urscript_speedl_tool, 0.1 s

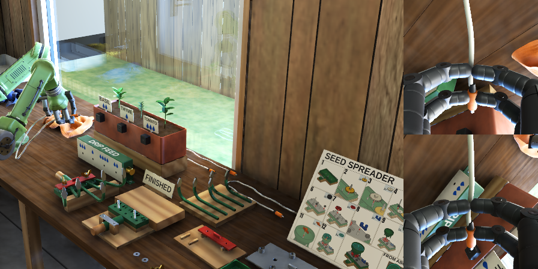R -482 787 1955, 20 88 44, -3 -44 90, 0, tips 18 -7 129, 18 7 130, -18 10 128, -18 -11 129. L -571 830 2094, 17 98 -6, -5 7 100, 0, tips 18 8 130, 18 -7 132, -18 -8 131, -18 13 129. Base. Camera 1798, 1 40 92, 100 -2 0

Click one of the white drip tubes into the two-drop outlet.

speedl(in_tool([-0.152, -0.181, -0.033, 0.42, 0.09, -0.70]), a=5) # right
rq_move(255) # right
set_thumb([0.000, 0.000, 0.000]) # right
set_index([0.000, 0.000, 0.000]) # right
set_middle([0.000, 0.000, 0.000]) # right
set_ring([0.000, 0.000, 0.000]) # right
speedl(in_tool([0.021, -0.121, 0.084, -0.06, 0.16, -0.37]), a=5) # left
rq_move(255) # left
set_thumb([0.000, 0.000, 0.000]) # left
set_index([0.000, 0.000, 0.000]) # left
set_middle([0.000, 0.000, 0.000]) # left
set_ring([0.000, 0.000, 0.000]) # left
set_base([0.000, 0.000, 0.00])
